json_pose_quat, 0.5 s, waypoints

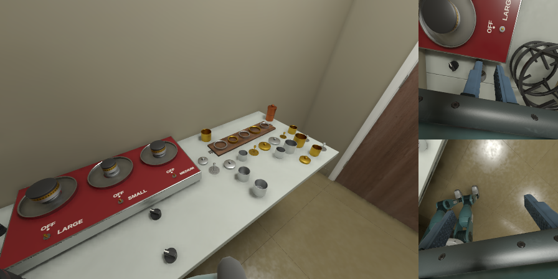R 358 -401 384, 0 0 -100, 0 -100 0, 110. L 246 561 238, 15 -8 -99, -79 -61 -7, 21. Base. Camera 116 9 569, 79 8 -60, 11 -99 0
{"right": {"position": [0.358, -0.401, 0.384], "rotation": [0.001, -1.000, 0.001, 0.000], "gripper": 0.110}, "left": {"position": [0.246, 0.561, 0.238], "rotation": [0.004, 0.892, -0.443, 0.084], "gripper": 0.021}, "base": [0.000, 0.000, 0.000]}

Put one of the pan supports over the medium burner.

{"left": {"position": [0.125, 0.535, 0.253], "rotation": [0.054, 0.711, -0.699, 0.058]}}
